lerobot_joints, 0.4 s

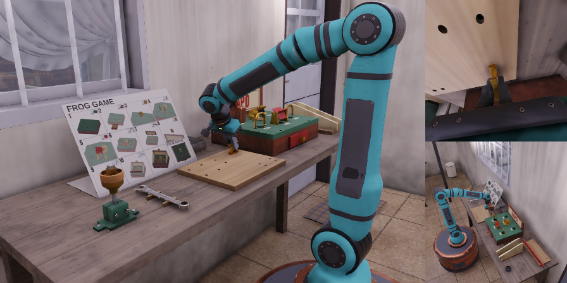R joints -57 -8 125 -32 67 105, 408 338 829, 41 -27 -87, 55 84 0, 12. Base. Camera -898 235 1224, 95 13 -28, 13 -99 -3
{"j1.pos": -57.2, "j2.pos": -8.0, "j3.pos": 125.1, "j4.pos": -32.2, "j5.pos": 66.6, "j6.pos": 104.5, "grip.pos": 11, "forward.pos": 0.0, "left.pos": 0.0, "turn_left.pos": 0.0}

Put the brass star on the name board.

{"j1.pos": -57.0, "j2.pos": -8.8, "j3.pos": 123.7, "j4.pos": -31.7, "j5.pos": 68.4, "j6.pos": 103.2, "grip.pos": 0, "forward.pos": -0.1, "left.pos": 0.1, "turn_left.pos": 0.0}
